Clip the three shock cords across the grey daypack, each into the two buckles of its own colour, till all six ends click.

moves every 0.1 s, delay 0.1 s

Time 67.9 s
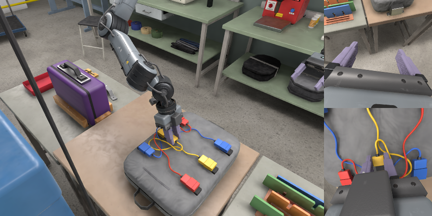C542 R514660382521596481434500425029e455583456 L649634439437566458454513588094e703512464

R500500500500500500500
hold
hold
R498501501
R496502503
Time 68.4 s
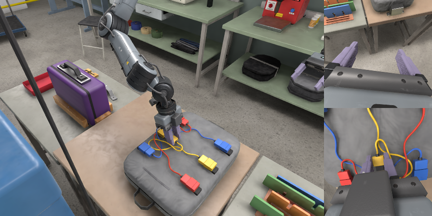C542 R514660382521596481434500425029e455583456 L649634439437566458454513588094e703512464

R494501506
R492500508
R492500508
R491501507
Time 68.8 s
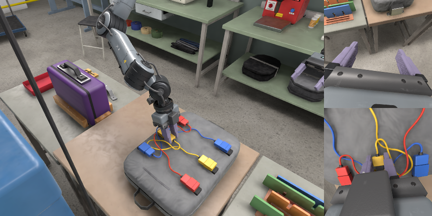C542 R511660384522596481434500425029e452583458 L649634439437566458454513588094e703512464

R491501508501500501500
R491502507502500502500
R490503508
R488503510503500503500
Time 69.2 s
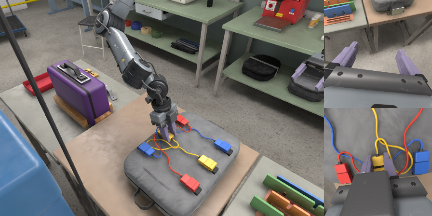C542 R510660386522596481434500425029e450582460 L650633439438566458454513588094e703512464

R487504511503500504500
R487505510503500504500
R487505511
hold
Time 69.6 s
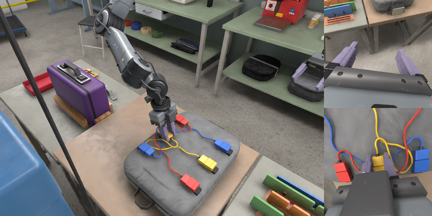C542 R509660386521596481434500425029e450582461 L650633438438566458454514588094e703512464

hold
R492503507502500502500
R496502503501500501500
R499502500
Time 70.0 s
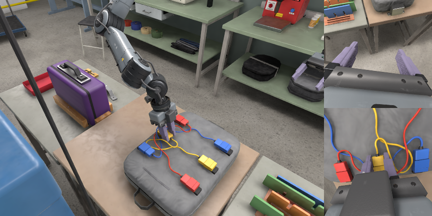C542 R509660386522596481434500425029e450582461 L650633438438566458454513588094e703512464

R500501499501500501500
R500501499500500500500
R500501499
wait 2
R499501500500500500514
hold
